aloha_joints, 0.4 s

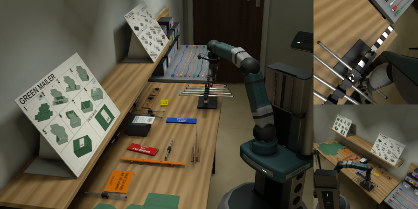R joints 98 19 74 90 37, 24 -470 138, 43 47 -77, -56 -53 -64, 0, tips 15 38 124, 16 56 125, 7 45 63. Torso joints 319. Base. Camera 1300 1064 1025, -44 -77 -45, -85 52 -7
[1.715, 0.330, 1.289, 1.578, 0.642, 0.00, 0.015, 0.038, 0.124, 0.016, 0.056, 0.125, 0.007, 0.045, 0.063, 0.319, 0.000, 0.000, 0.000]

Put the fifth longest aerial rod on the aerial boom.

[1.714, 0.329, 1.296, 1.572, 0.642, 0.00, 0.016, 0.046, 0.122, 0.017, 0.048, 0.123, 0.007, 0.045, 0.063, 0.319, 0.000, 0.000, 0.000]
